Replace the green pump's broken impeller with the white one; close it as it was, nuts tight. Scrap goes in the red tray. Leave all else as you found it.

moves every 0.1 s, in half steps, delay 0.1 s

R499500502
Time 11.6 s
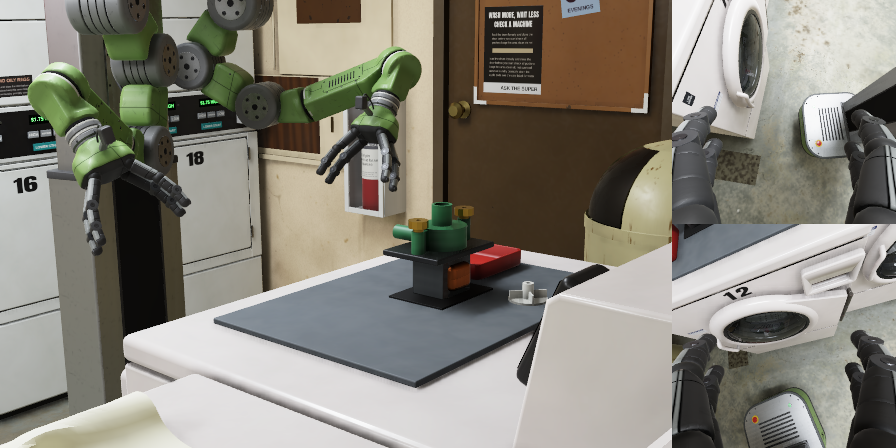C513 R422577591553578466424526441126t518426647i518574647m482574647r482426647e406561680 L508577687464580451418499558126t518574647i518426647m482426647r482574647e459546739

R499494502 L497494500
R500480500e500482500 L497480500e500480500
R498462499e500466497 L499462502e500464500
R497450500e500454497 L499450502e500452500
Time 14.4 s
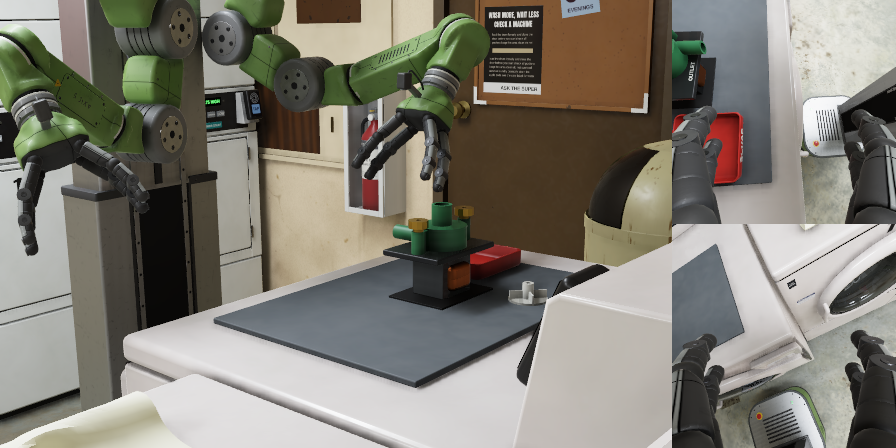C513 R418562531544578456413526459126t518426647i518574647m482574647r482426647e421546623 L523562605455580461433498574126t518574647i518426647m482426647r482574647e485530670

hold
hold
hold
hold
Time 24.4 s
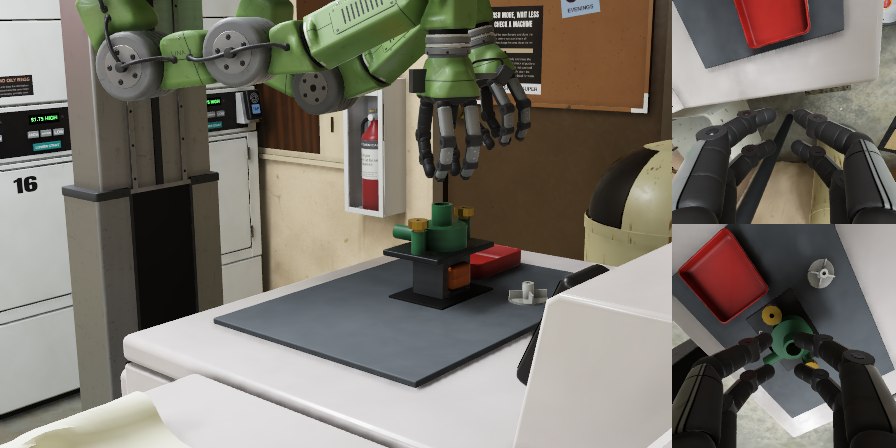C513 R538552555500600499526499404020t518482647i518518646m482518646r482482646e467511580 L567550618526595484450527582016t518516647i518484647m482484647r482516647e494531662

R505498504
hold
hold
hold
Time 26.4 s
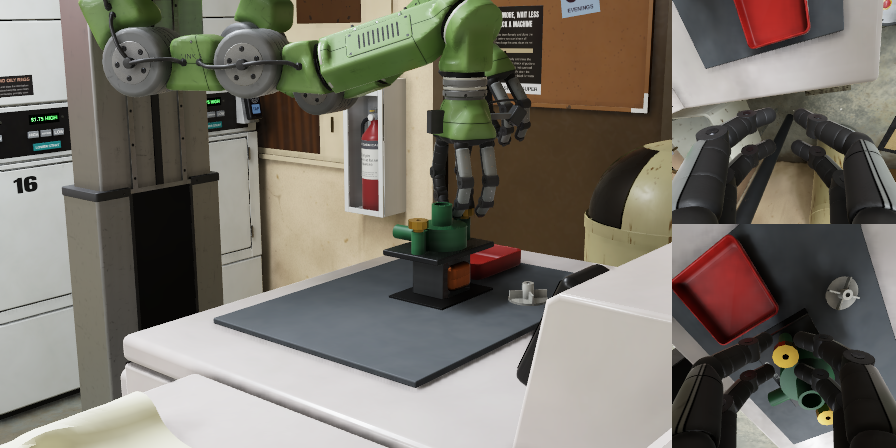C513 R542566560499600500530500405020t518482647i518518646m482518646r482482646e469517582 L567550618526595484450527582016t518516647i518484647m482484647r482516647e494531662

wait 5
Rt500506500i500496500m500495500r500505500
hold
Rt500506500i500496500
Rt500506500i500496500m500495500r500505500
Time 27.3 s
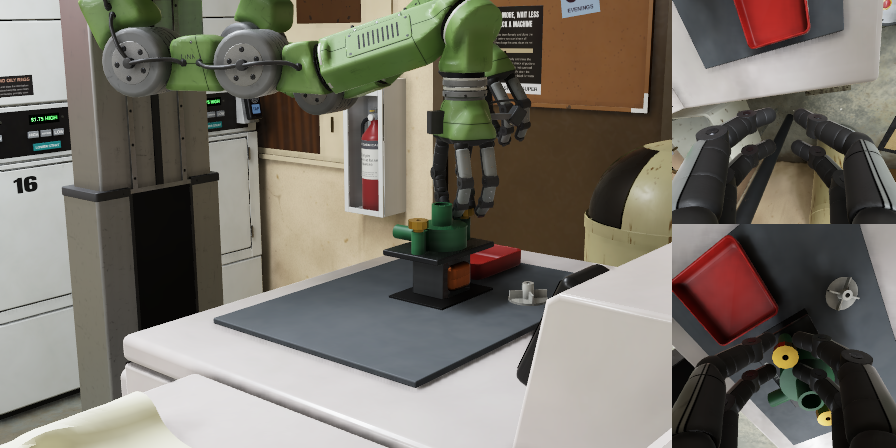C513 R542566560500600500530500404013t518486647i518515646m482515647r482485647e469517582 L567550618526595484450527582016t518516647i518484647m482484647r482516647e494531662

Rt500505500i500496500m500495500r500505500
Rt500506500i500496500m500495500r500505500
Rt500501500i500498500m500495500r500505500
Ri500501500m500495500r500505500
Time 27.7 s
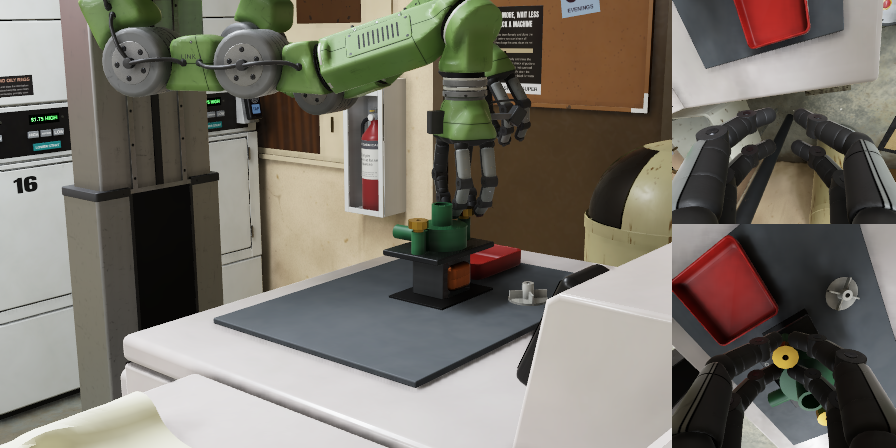C513 R542566560500600500530500405004t518492647i518512647m482510647r482490647e469517582 L567550618526595484450527582016t518516647i518484647m482484647r482516647e494531662

R494498501t500502499i500499499m500499499r500501499
Rt500507497i500492497m500493497r500506497
Rt500511496i500486495m500488494r500511495
Ri500487495m500489495r500510495
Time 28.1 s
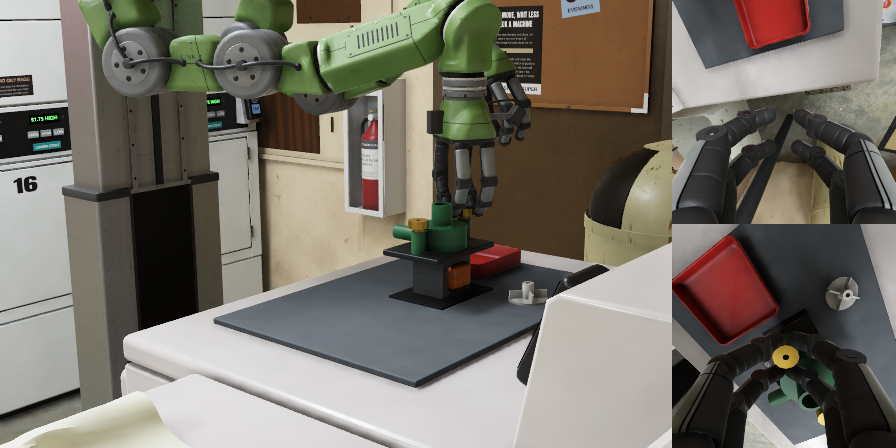C513 R542566560500600500530500405002t519493647i518511646m482508646r482493646e469517582 L567550618526595484450527582016t518516647i518484647m482484647r482516647e494531662

R497496500500494500500t500508496i500488495m500488494r500511495
R497496500501484498500t500508496i500487494m500487494r500512494
R497496500501466498500
R497496500498448499500r500510495
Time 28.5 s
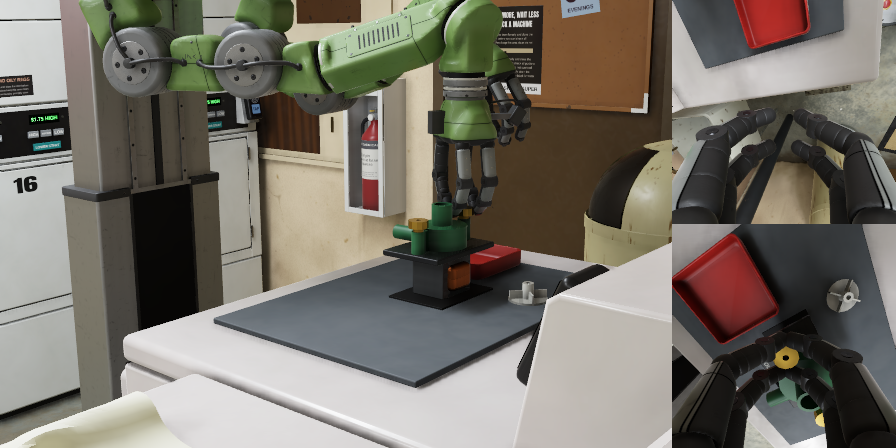C513 R542566560500600500534500406000t519499645i518506645m482505645r482496645e469517582 L567550618526595484450527582016t518516647i518484647m482484647r482516647e494531662

R497496500498426499500t499504498i500492496m500492496r500506497e504514501
R497496500500406500500i500492497r500507497
R497496500500394500500i500491496m500491496
R499496502500388500500t499505497i500489495m500490495r500509495
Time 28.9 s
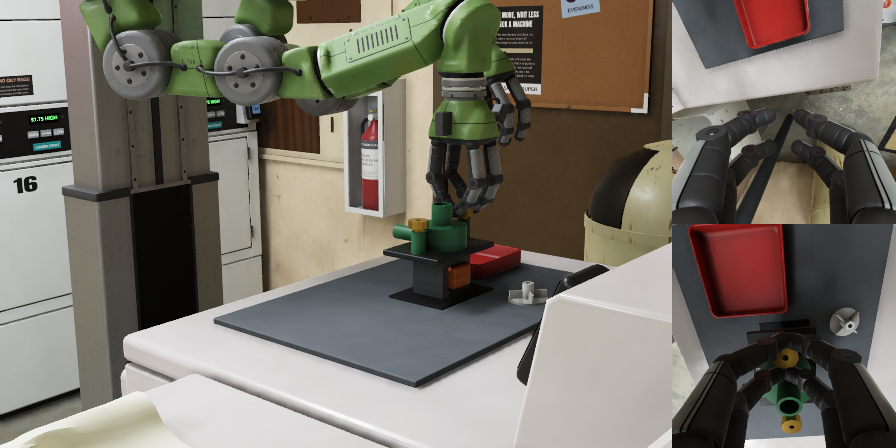C513 R542566560500600500576500435000t519499644i518506645m482504645r482497644e469519582 L567550618526595484450527582016t518516647i518484647m482484647r482516647e494531662

R498496503500388500500t499507497i500488494m500488494r500511494
R498496503500388500500i500487494r500513494
R498496503500388500500r500512494
R498496503500386500500m500488494r500513494
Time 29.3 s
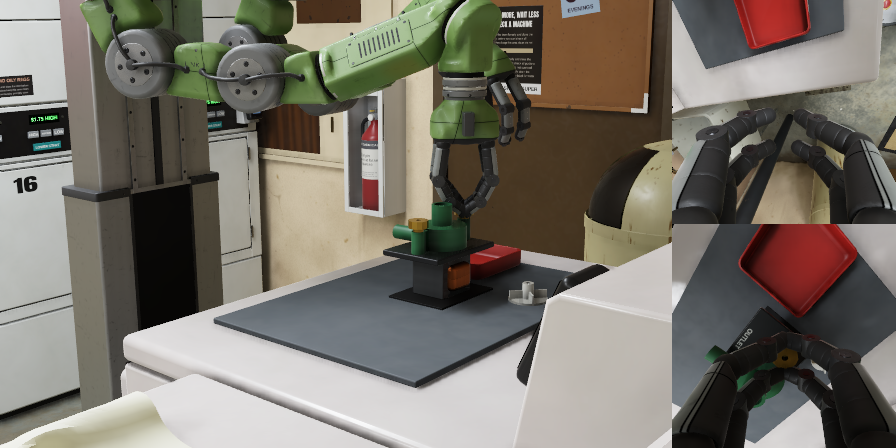C513 R542566560500600500600500508000t519500645i518506645m482503645r482497645e470522581 L567550618526595484450527582016t518516647i518484647m482484647r482516647e494531662

R498498503500386500500i500488495m500489495r500512495
R498498503500388500500t499508496i500487494m500487494r500513494
R498498503500388500500r500514493
R496498502502388501500i500486493m500487493
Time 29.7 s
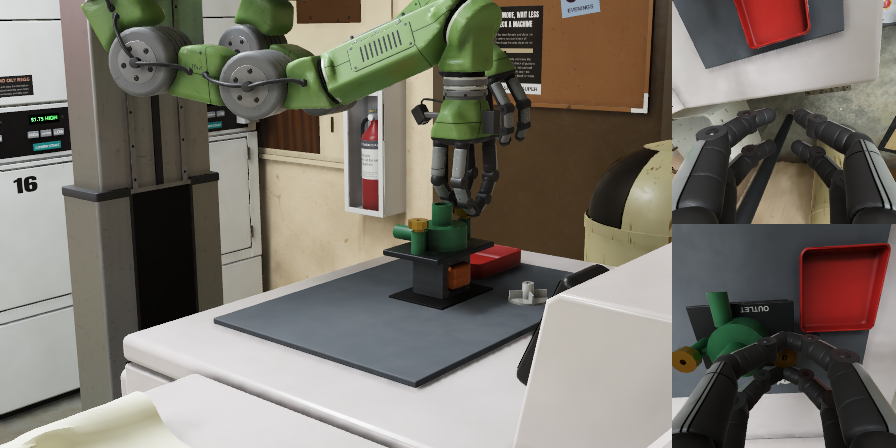C513 R542566560500600500563500578000t519499645i518506645m482503645r482496646e471524581 L567550618526595484450527582016t518516647i518484647m482484647r482516647e494531662

R495498504500388500500
R496498502500388500500
R496498502500388500500
R496498502500388500500e503502500
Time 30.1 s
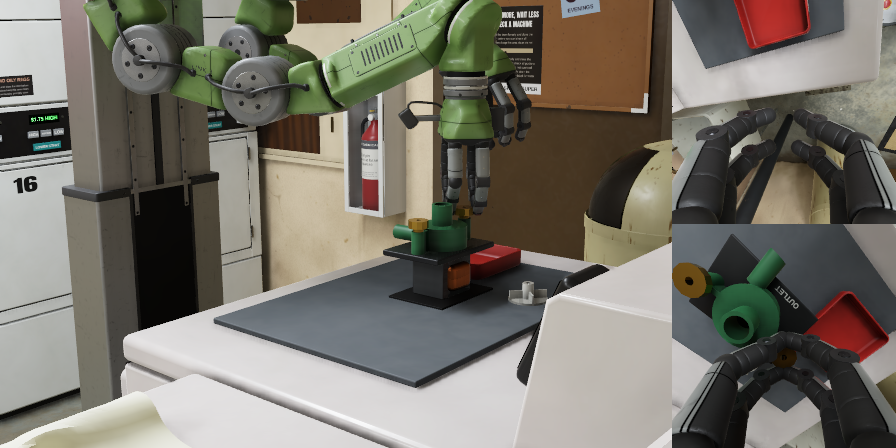C513 R542566560500600500487500599000t519499645i518506645m482503645r482495646e471526581 L567550618526595484450527582016t518516647i518484647m482484647r482516647e494531662

R496498502500388500500
R496498502500388500500e501498498
R496498502500388500500
R496498502500388500500
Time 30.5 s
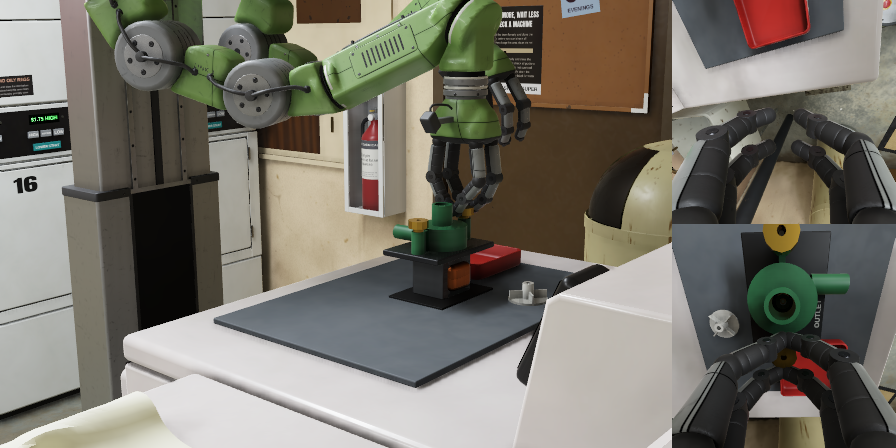C513 R542566560500600500420500559000t519499645i518505645m482502645r482495646e472527581 L567550618526595484450527582016t518516647i518484647m482484647r482516647e494531662

R496498502500388500500
R496498502500388500500
R496498502500412500500
R496498502500454500500
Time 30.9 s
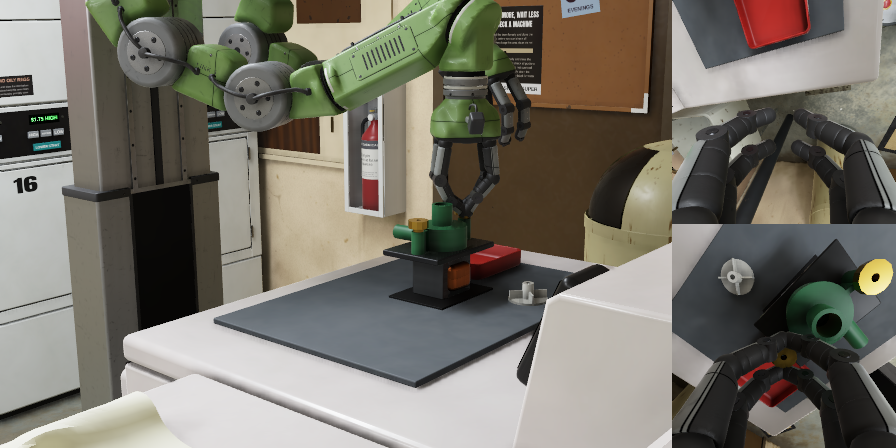C513 R542566560500600500401500483000t519499645i518505645m482502645r482495646e472528581 L567550618526595484450527582016t518516647i518484647m482484647r482516647e494531662

hold
hold
R496496502
R496492502t499503497i500492495m500493496r500509495
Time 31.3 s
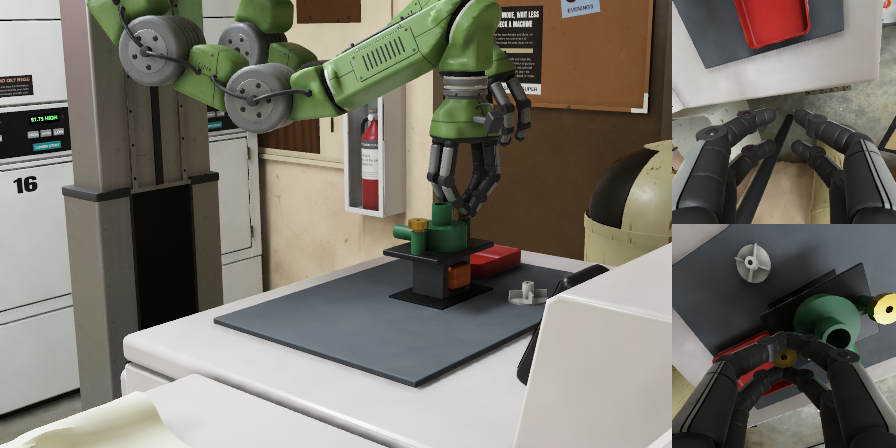C513 R542566560500600500407500464000t519499645i518506645m482502645r482496646e472529581 L567550618526595484450527582016t518516647i518484647m482484647r482516647e494531662

R496484502t499494500i500501499m500504500r500498499
R496478502501504498500t499488501i500508501m500511501r500491500
R497476500500528497500t499486502i500510502m500513502r500489501
R494490501500558500500
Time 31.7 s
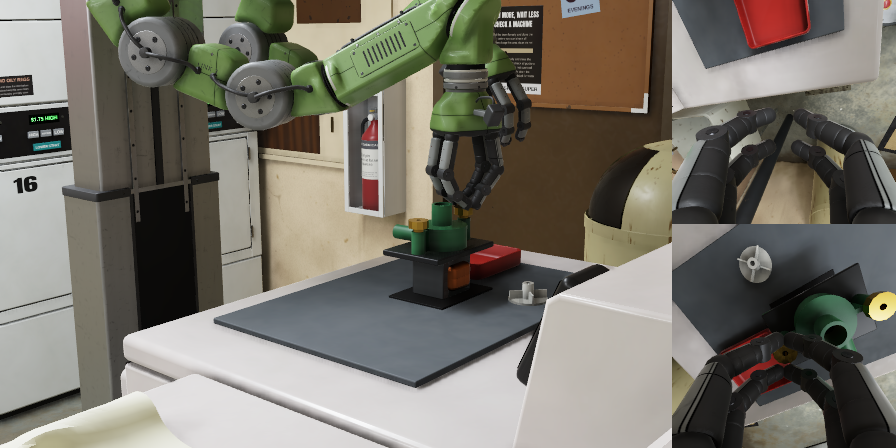C513 R542563560500600500406500466003t518491646i518509645m482508645r482491645e472528581 L567550618526595484450527582016t518516647i518484647m482484647r482516647e494531662

R496496499500588500500t500497500i500504501m500504501r500496501
R498498499500606500500
R497500500500618500500t500501500
R497498500500620500500
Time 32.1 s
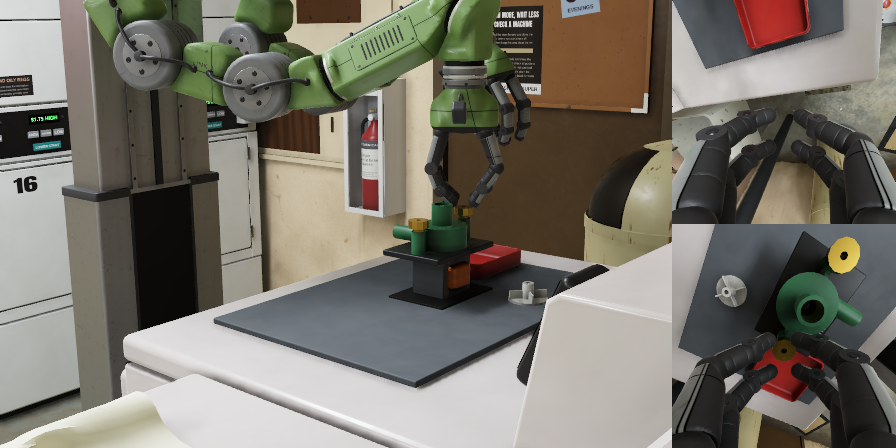C513 R542562560500600500405500531014t518485646i518514647m482515647r482485646e472525581 L567550618526595484450527582016t518516647i518484647m482484647r482516647e494531662

R494500501500620500500
R496498499500620500500
R496498499500620500500
R497498500500620500500
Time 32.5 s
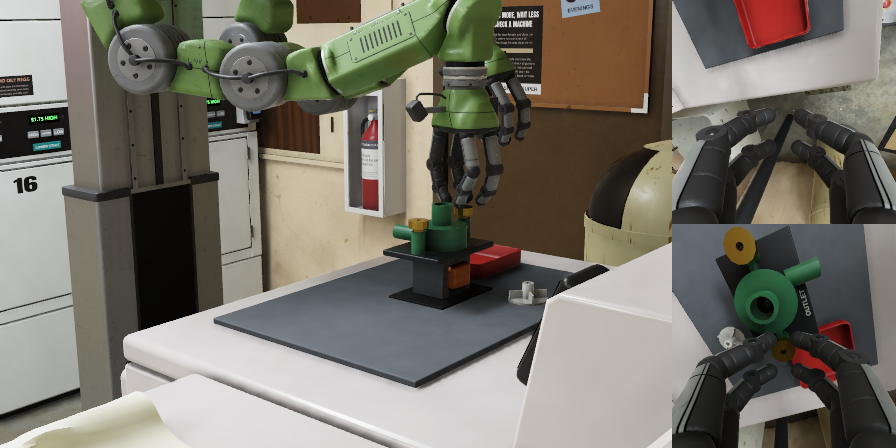C513 R542562560500600500462500592013t518486647i518514647m482515647r482485647e471521581 L567550618526595484450527582016t518516647i518484647m482484647r482516647e494531662

R497500500500620500500
R497498500500620500500
R497496500500618500500
R496498499500618500500
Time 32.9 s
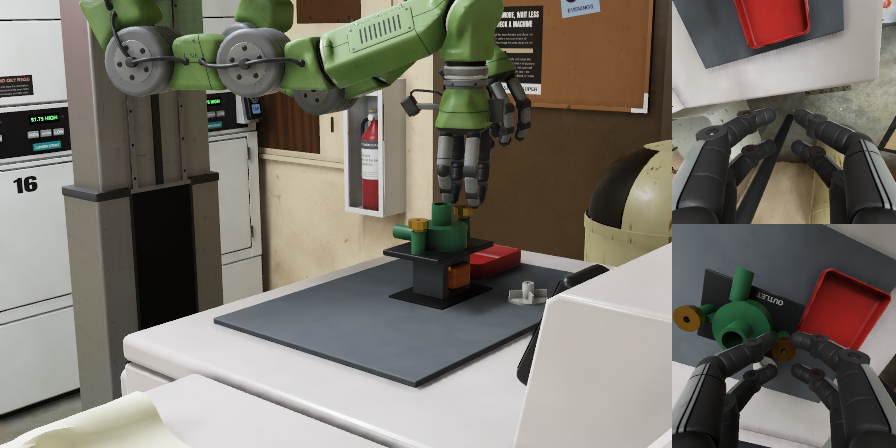C513 R542562560499600500545500589013t518486647i518514647m482515647r482485647e470516582 L567550618526595484450527582016t518516647i518484647m482484647r482516647e494531662

R496498499501620498500
R497498500501620498500
R497498500500620500500
R497498500500620500500
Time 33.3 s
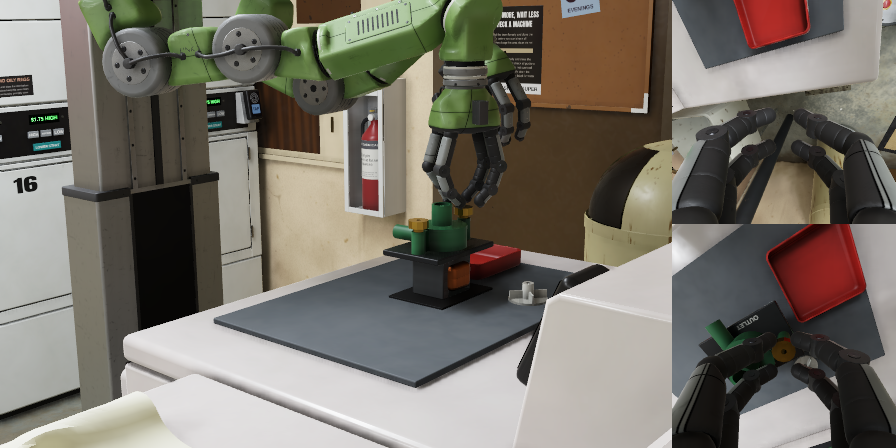C513 R542562560500600501599500514013t518486647i518514647m482515647r482485647e469510582 L567550618526595484450527582016t518516647i518484647m482484647r482516647e494531662

R497498500500620500500e500490500
R496500499500620500500e501504498
R497504500500620500500e500506500
R496508499500616500500e500506500
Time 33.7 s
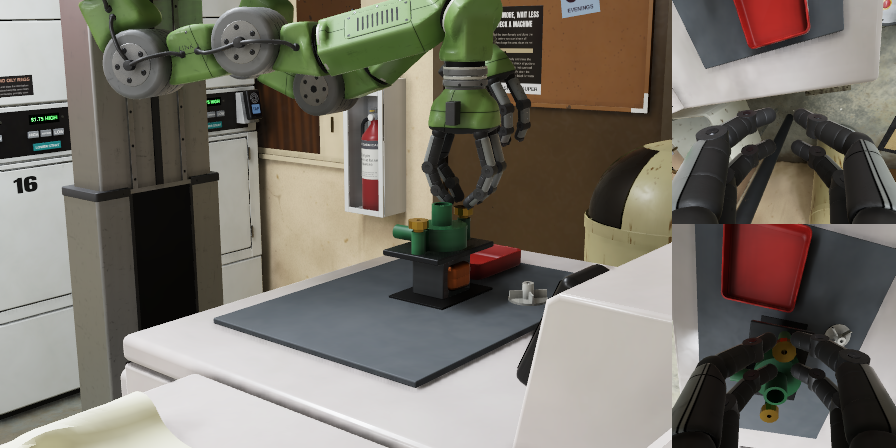C513 R542563560500600501581500442013t518486647i518514647m482515647r482485647e468509582 L567550618526595484450527582016t518516647i518484647m482484647r482516647e494531662

R497514500500596500500e500506500
R497516500500572500500e500506500
R497510500500540500500
hold
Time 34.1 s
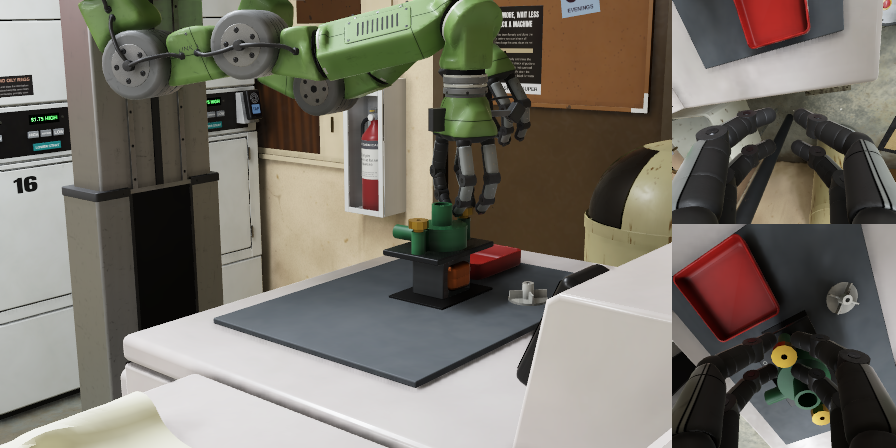C513 R542566560500600501532500405013t518486647i518514647m482515647r482485647e468510582 L567550618526595484450527582016t518516647i518484647m482484647r482516647e494531662

hold
hold
R496500502498498499500t500505500i500495500m500495500r500505500
hold
R497498500500496500500t500505500i500495500m500495500r500505500
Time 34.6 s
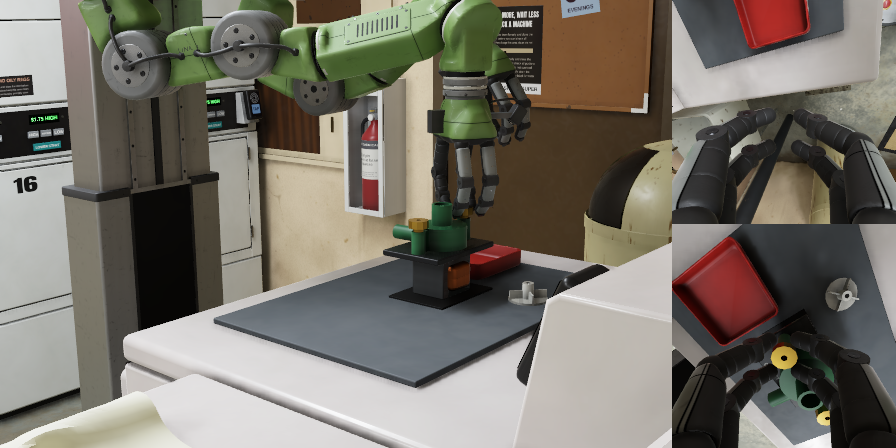C513 R542566560500600500530500405012t518487647i518514647m482514647r482486647e468510582 L567550618526595484450527582016t518516647i518484647m482484647r482516647e494531662

R497496500500494500500t500505500i500495500m500495500r500505500
R497498500500492500500t500505500i500495500m500494500r500505500
R496500502500488500500t500505500i500494500m500499500r500505500
R496500502500482500500t500503499i500495498m500494498r500504498
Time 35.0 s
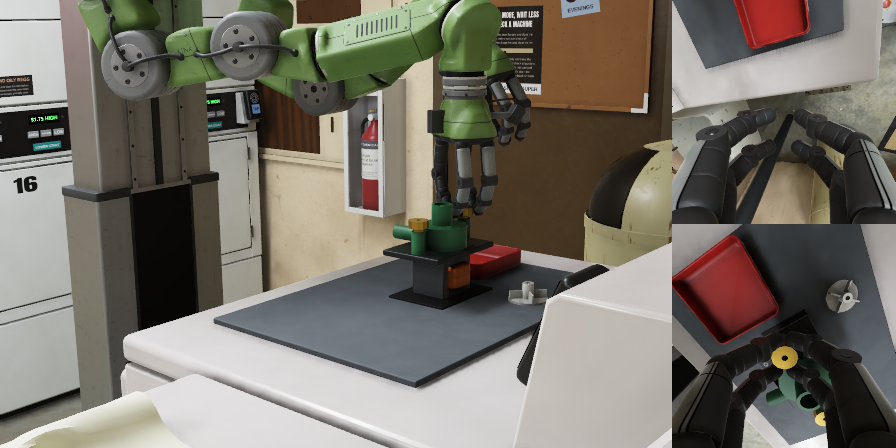C513 R542566560500600500533500406000t518493647i518508647m482509648r482491647e468510582 L567550618526595484450527582016t518516647i518484647m482484647r482516647e494531662

R497500500500474500500t500507497i500489495m500488495r500510496
R497500500500454500500t500510495i500485493m500484493r500513494
R497498500500432500500
R496498502500410500500t500508496i500486494
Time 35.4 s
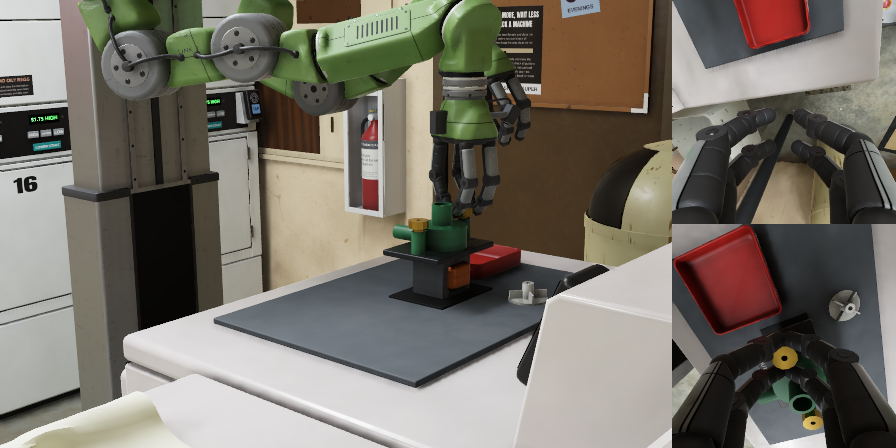C513 R542566560500600500557500418000t519495646i518507647m482506647r482494646e468512582 L567550618526595484450527582016t518516647i518484647m482484647r482516647e494531662

R496498502500394500500
R496498502501388498500t499509496i500485493m500486494r500512494
R499498502500386500500t499510495i500484492m500485492r500514493
R498498503500386500500i500482491m500483491r500516492
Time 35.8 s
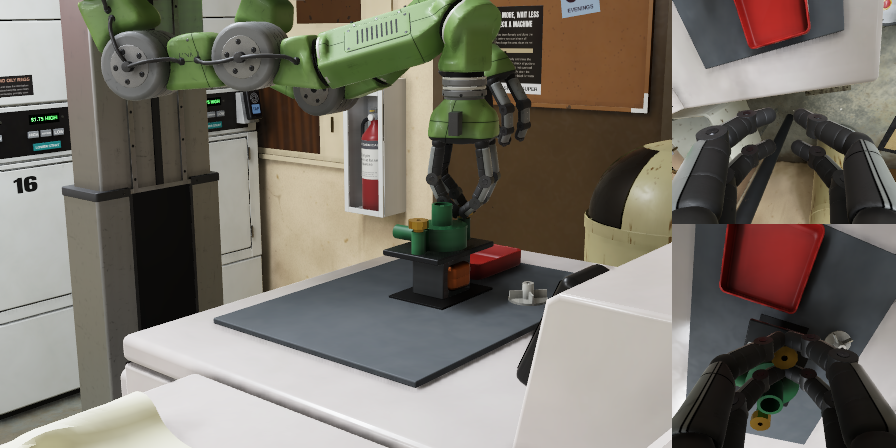C513 R542566560500600500595500470000t519495646i518507647m482506647r482494646e468514582 L567550618526595484450527582016t518516647i518484647m482484647r482516647e494531662

R498498503500386500500t500511494m500482491
R496498502500386500500i500482491
R496498502500386500500r500516492
R496498502500386500500
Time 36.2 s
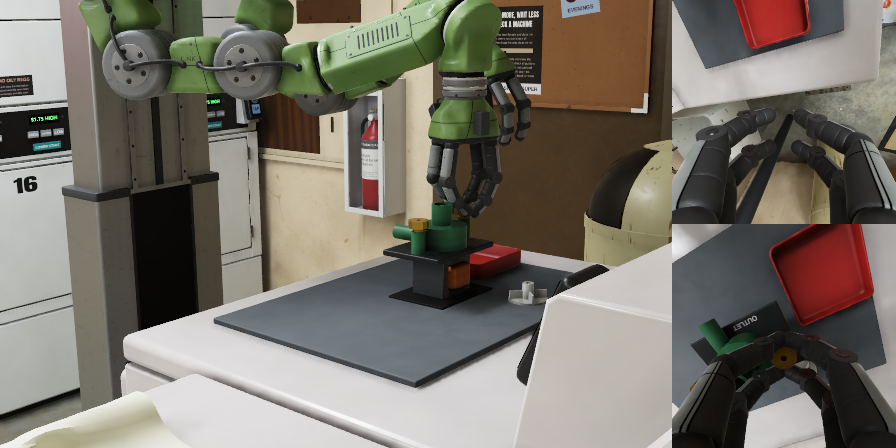C513 R542566560500600500587500549000t519496646i518506647m482506646r482494646e469517582 L567550618526595484450527582016t518516647i518484647m482484647r482516647e494531662

R496498502500386500500
R496498502500386500500
R496498502500386500500
R497498500500386500500
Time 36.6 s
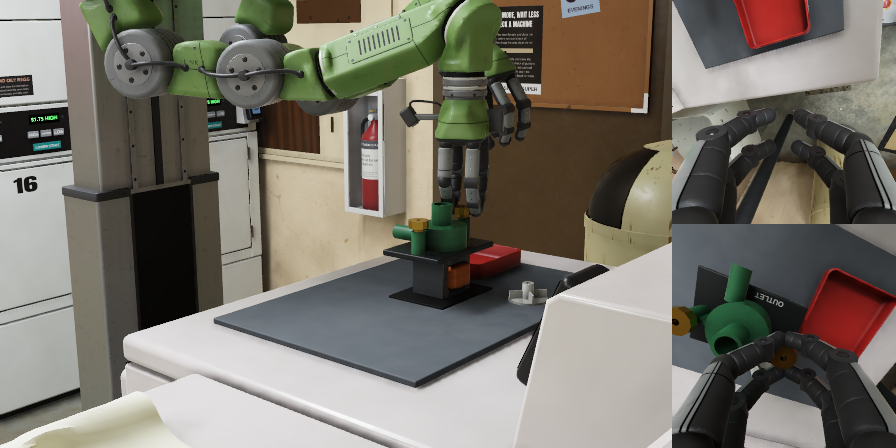C513 R542566560500600500524500597000t519496646i518506647m482505646r482494646e470520582 L567550618526595484450527582016t518516647i518484647m482484647r482516647e494531662

R497498500500386500500
R497498500500386500500t499511495
R497498500500386500500
R497498500500386500500
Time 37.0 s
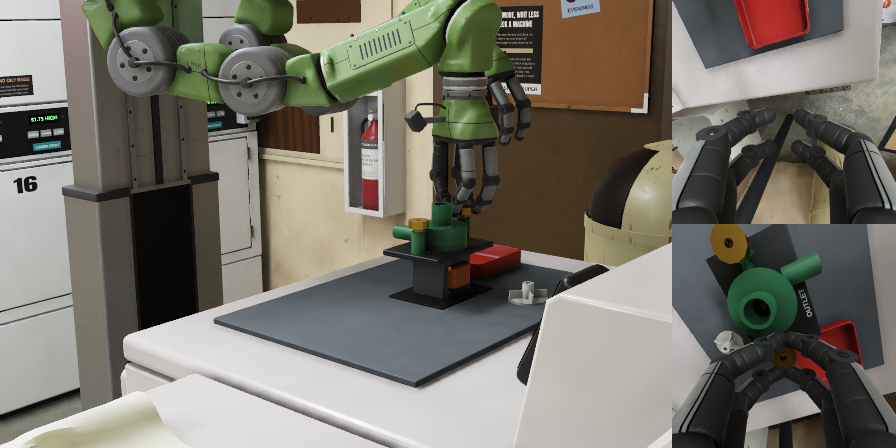C513 R542566560500600500446500584000t519496646i518506647m482505646r482494646e471523581 L567550618526595484450527582016t518516647i518484647m482484647r482516647e494531662

R497498500500388500500
R496498502500386500500
R496498502500386500500
R497498500500386500500
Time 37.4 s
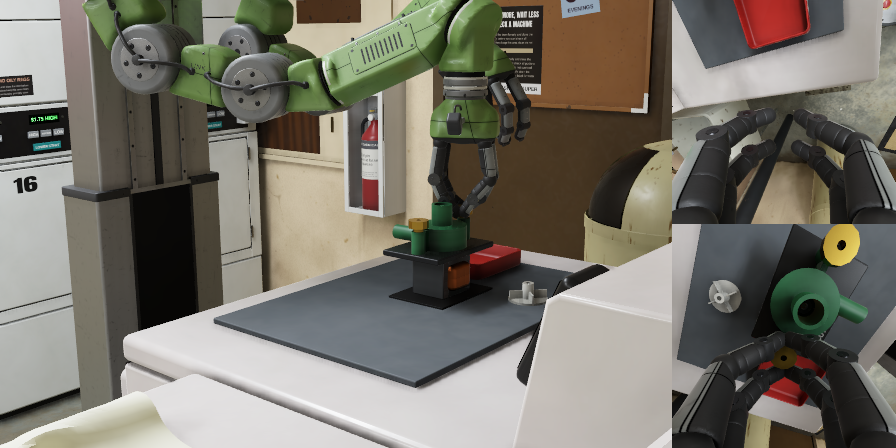C513 R542566560499600500402499518000t519496646i518506647m482505646r482494646e471525581 L567550618526595484450527582016t518516647i518484647m482484647r482516647e494531662

R497498500500394500500
R497498500501432498500
R497498500501474498500
hold
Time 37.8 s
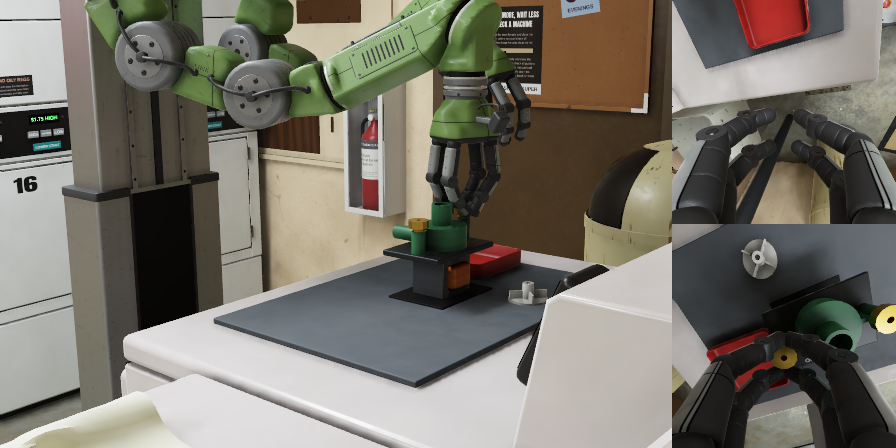C513 R542566560500600500413499451000t519496646i518506647m482505646r482494646e472527581 L567550618526595484450527582016t518516647i518484647m482484647r482516647e494531662

hold
R497496500m500483492
R497492500t499506497i500488494m500489495r500510495
R497484500t499497499i500499498m500500498r500500499
R497476500500504500500t499491500i500507499m500508499r500492500
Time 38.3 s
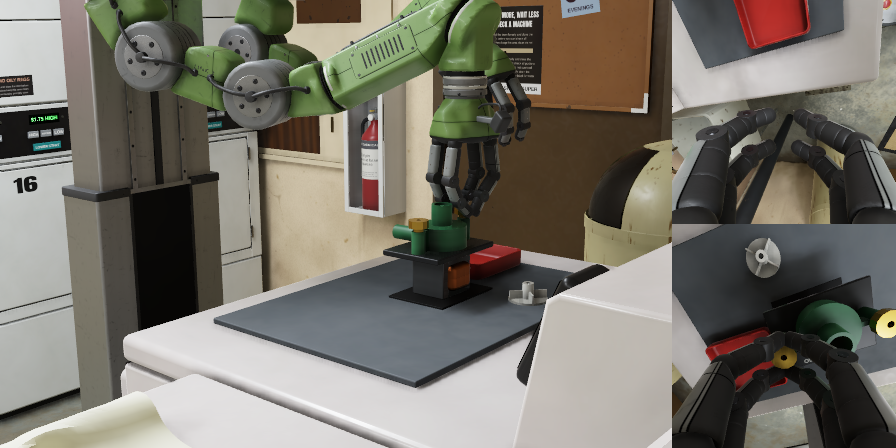C513 R542566560500600500413500450000t519495646i518507647m482506647r482494646e472527581 L567550618526595484450527582016t518516647i518484647m482484647r482516647e494531662

R498478503498526499500t499491500i500508500m500508500r500492500
R496490502500556500500m500507501
R494498501500584500500
R496498499500602500500
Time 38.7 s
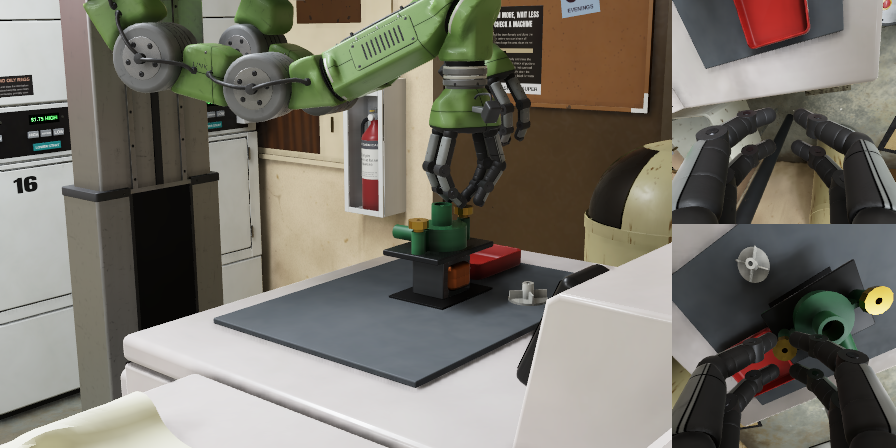C513 R542562560500600500403500475012t518486646i518514646m482514647r482487646e472525581 L567550618526595484450527582016t518516647i518484647m482484647r482516647e494531662

R497500500500610500500
R498498499500612500500
R497498500500614500500
R497498500500614500500
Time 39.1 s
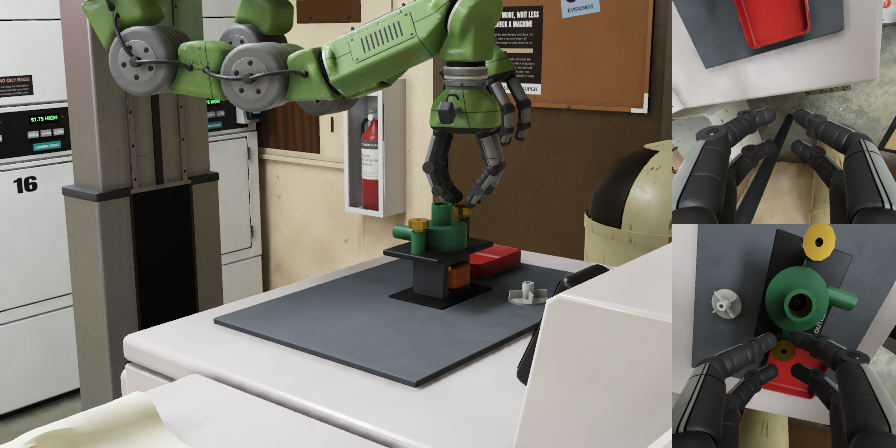C513 R542563560499600500414500551013t518485646i518514647m482514647r482486646e471521581 L567550618526595484450527582016t518516647i518484647m482484647r482516647e494531662

R496498502500612500500
R496498499500612500500
R497498500500612500500
R497498500500612500500
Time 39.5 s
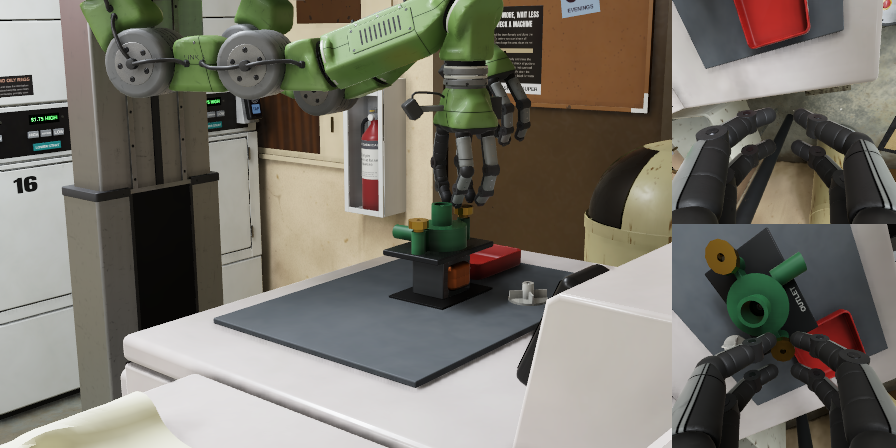C513 R542562560499600500478500597013t518485646i518514647m482514647r482486646e470517582 L567550618526595484450527582016t518516647i518484647m482484647r482516647e494531662

R497498500500612500500
R496498499498612499500
R496498499498614499500
R497498500500614500500
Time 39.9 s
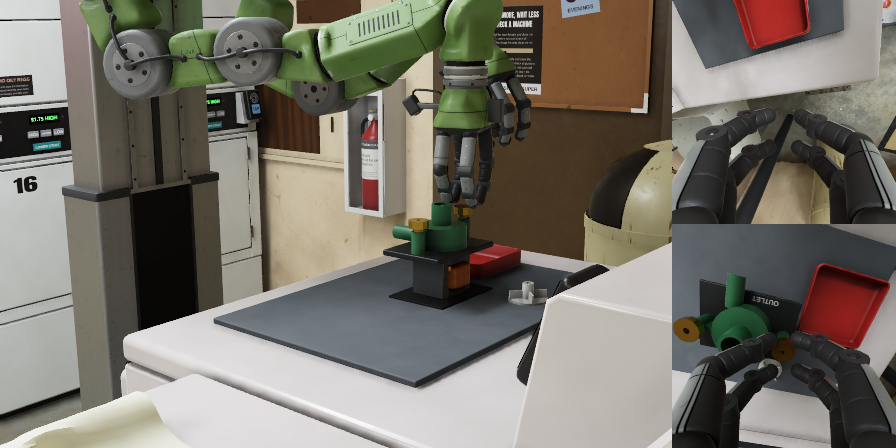C513 R542562560500600500555500583013t518485646i518514647m482514647r482486646e469512582 L567550618526595484450527582016t518516647i518484647m482484647r482516647e494531662

R497498500501612498500e500486497
R497498500501612498500
R496500499500612500500e500496500
R496498499500612500500e503498500
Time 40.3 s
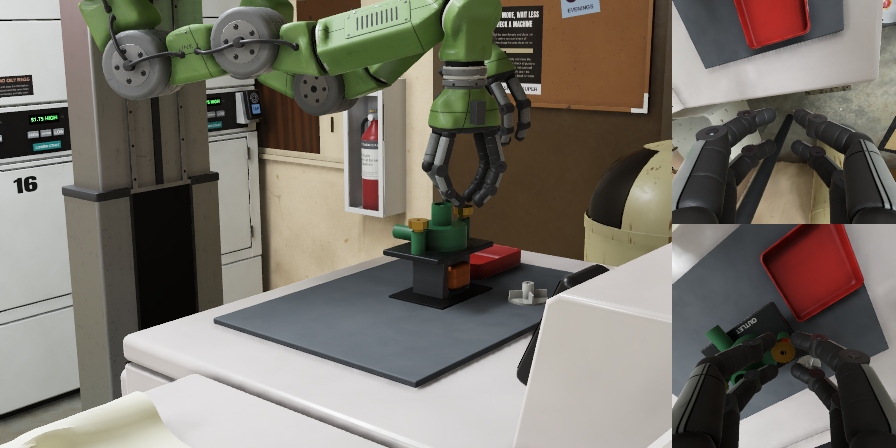C513 R542562560500600500598500517013t518485646i518514647m482514647r482486646e468509582 L567550618526595484450527582016t518516647i518484647m482484647r482516647e494531662

R497498500500612500500e503502500
R497498500500612500500e503500500
R497504500500612500500e501506498
R497508500498610499500
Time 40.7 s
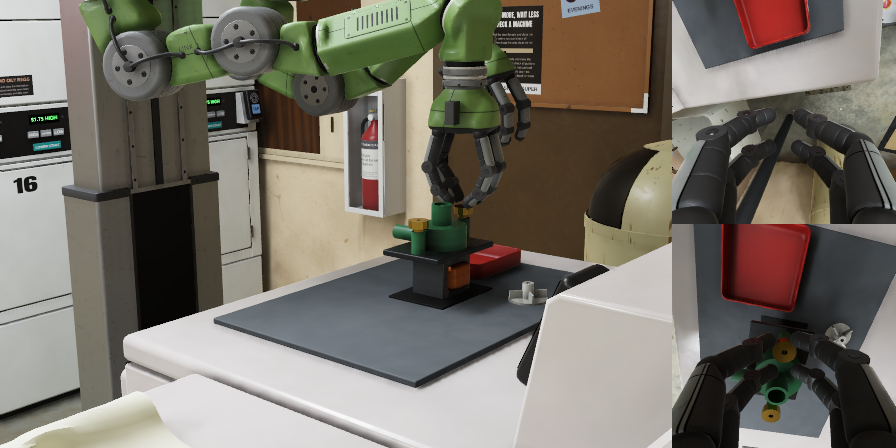C513 R542563560500600500581500441013t518485646i518514647m482514647r482486646e468509582 L567550618526595484450527582016t518516647i518484647m482484647r482516647e494531662

R497514500500594500500
R497516500500570500500
R496512499500538500500
hold
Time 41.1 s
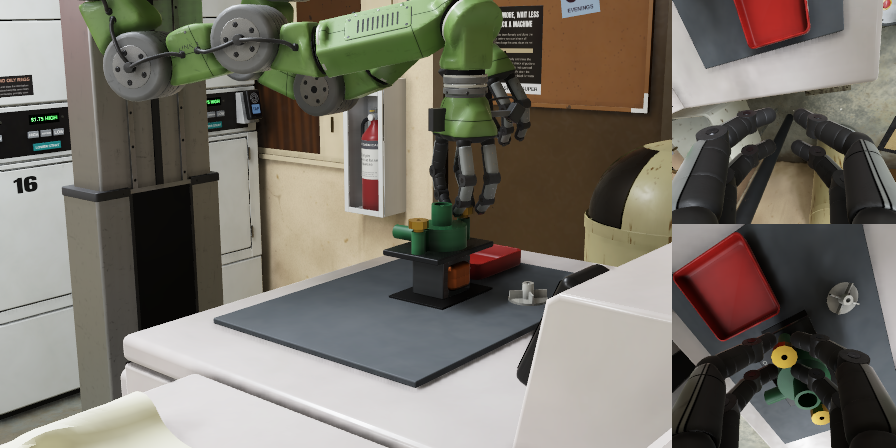C513 R542566560500600500533500406013t518485646i518514647m482514647r482486646e468508582 L567550618526595484450527582016t518516647i518484647m482484647r482516647e494531661

hold
hold
R497498500t500504500i500495500m500495500r500504500
hold
R497498500500496500500t500504500i500495500m500494500r500504500e501514498 Le501498498
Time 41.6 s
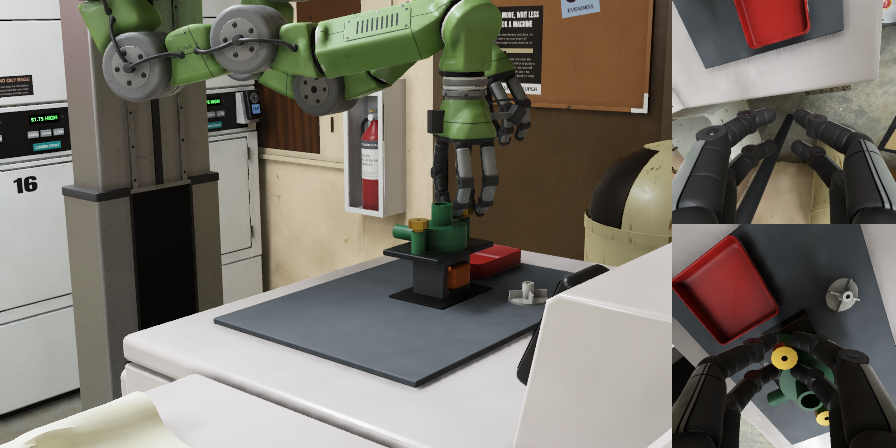C513 R542566560500600500531500405010t518487646i518513647m482513647r482487646e468508582 L567550618526595484450527582016t518516647i518484647m482484647r482516647e494531661

R497498500500494500500t500504500i500495500m500494500r500505500e501516498
R496498502501492498500t500504500i500495500m500494500
R499496502500488497500t501500500i500494499r500505500
R497498500498482499500t500501499i500497498m500496498r500502499
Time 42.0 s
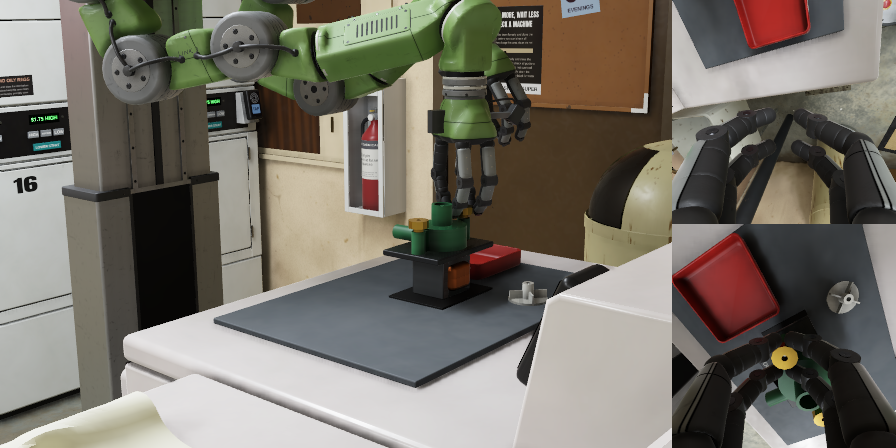C513 R542566560500600500536500407001t518491647i518508647m482508648r482491647e468510582 L567550618526595484450527582016t518516647i518484647m482484647r482516647e494531662

R496498502500474500500t500506497i500491496m500490495r500508496
R498498503500454500500t500510496i500486493m500484492r500513493
R499498502500432500500m500486493r500512494
R498498503500410500500t500509496i500486493m500485492r500513494
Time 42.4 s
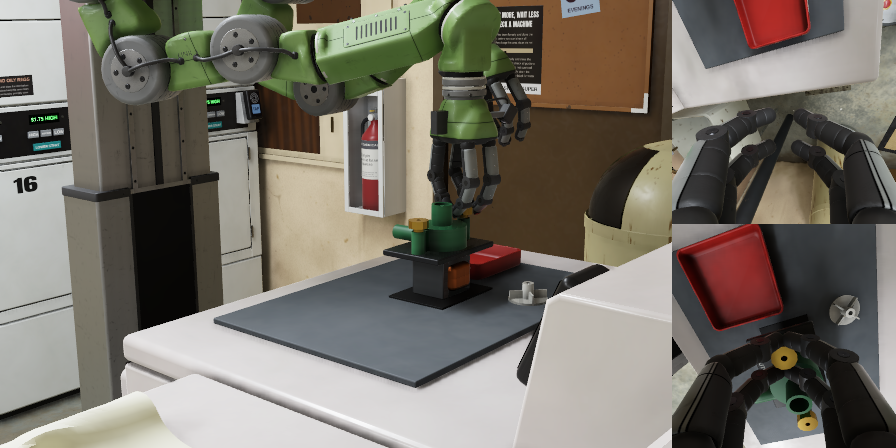C513 R542566560500600500558500419000t519494645i518506646m482505647r482494646e468511582 L567550618526595484450527582016t518516647i518484647m482484647r482516647e494531662

R498496503500394500500t500509496i500484492m500484492r500515493
R498498503500388500500t500510496m500483492
R499498502500386500500r500515493
R496496502500386500500
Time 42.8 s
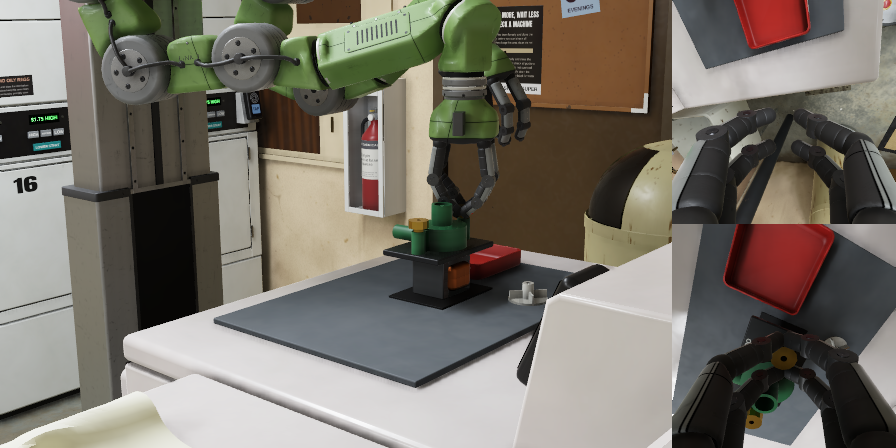C513 R542566560500600500598500481000t519495646i518506646m482505646r482494646e468514582 L567550618526595484450527582016t518516647i518484647m482484647r482516647e494531662

R496498502500386500500
R496498502500386500500m500483491
R497498500500386500500i500483492
R497498500500386500500r500516492
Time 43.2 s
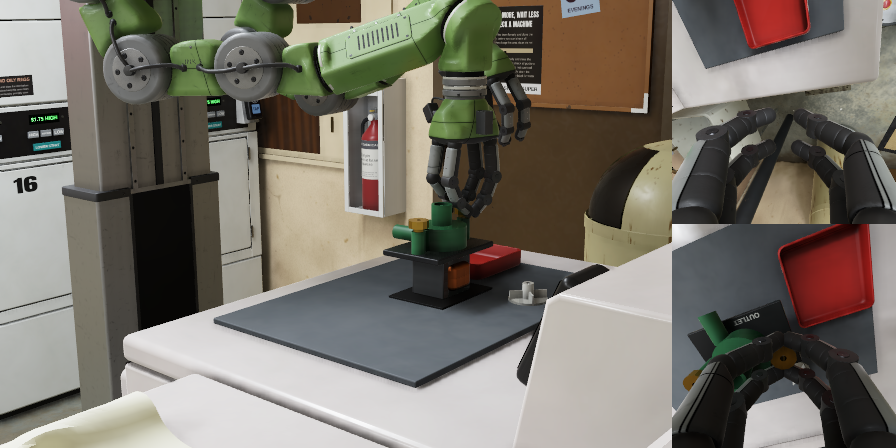C513 R542566560500600500581500558000t519495646i518506646m482505647r482494646e469517582 L567550618526595484450527582016t518516647i518484647m482484647r482516647e494531662

R497498500500386500500
R497498500500386500500
R497498500500388500500
R497498500500388500500
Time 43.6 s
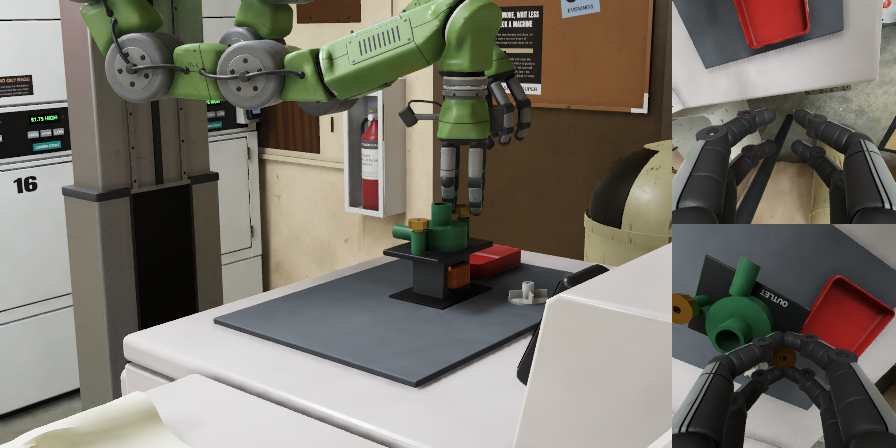C513 R542566560500600500513500599000t519495646i518505646m482505647r482494646e470520581 L567550618526595484450527582016t518516647i518484647m482484647r482516647e494531662

R497498500500386500500
R497498500500386500500
R497498500500386500500
R497498500500386500500
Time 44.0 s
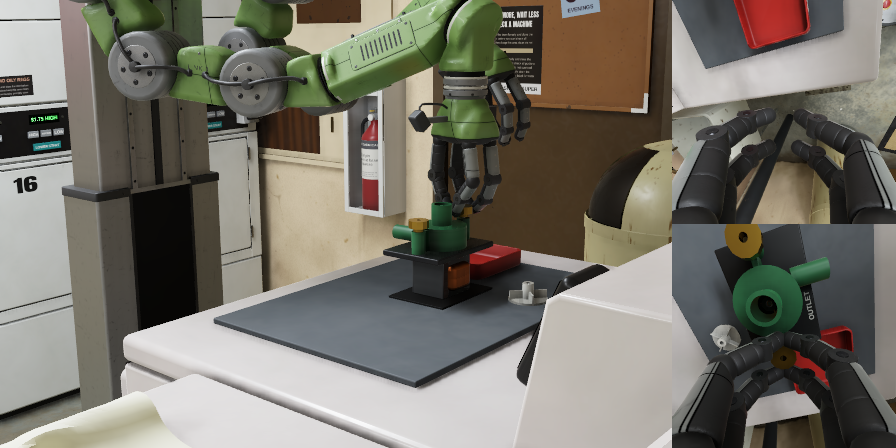C513 R542566560499600500437499578000t519495646i518505646m482505647r482494646e471523581 L567550618526595484450527582016t518516647i518484647m482484647r482516647e494531662

R497498500500386500500
R497498500501388498500
R499498502501388498500
R499498502498386499500
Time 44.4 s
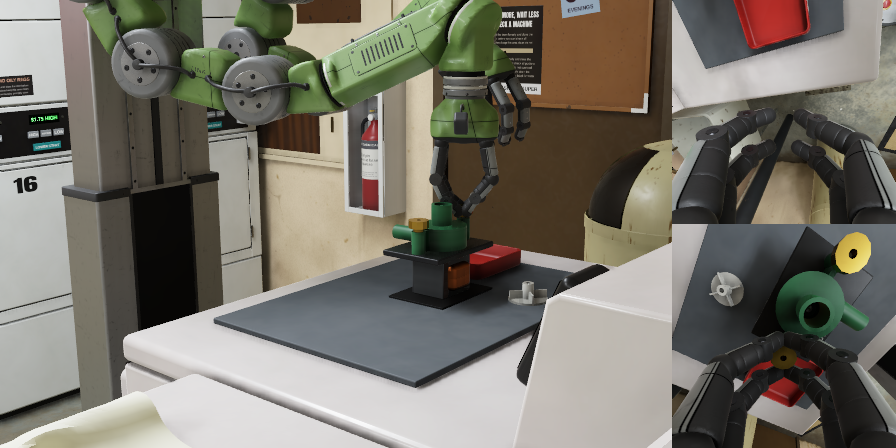C513 R542566560499600500400499508000t519495646i518506646m482505647r482494646e472526581 L567550618526595484450527582016t518516647i518484647m482484647r482516647e494531662

R499498502498392499500
R499498502500432500500
hold
R497498500500496500500
